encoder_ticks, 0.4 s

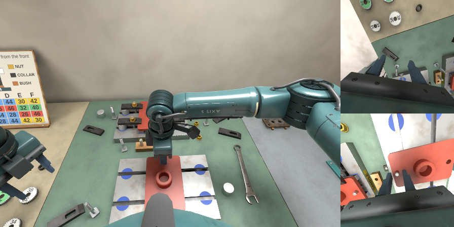R joints 79 15 -95 98 -101 83 -7, 403 2 944, 0 0 -100, -100 -1 0, 28. L joints 92 83 -98 135 -95 85 -68, 309 311 1012, 1 0 -100, 87 -50 1, 61. Torso joints 473. Base. Camera 112 -4 1406, 72 -4 -69, -5 -100 0
2952,2223,963,3161,894,2996,1968,28,3089,2993,931,3581,969,3012,1276,61,473,0,0,2048

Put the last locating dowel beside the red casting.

2979,2136,993,3014,933,3018,1902,28,3089,2993,931,3581,969,3012,1276,61,473,0,0,2048
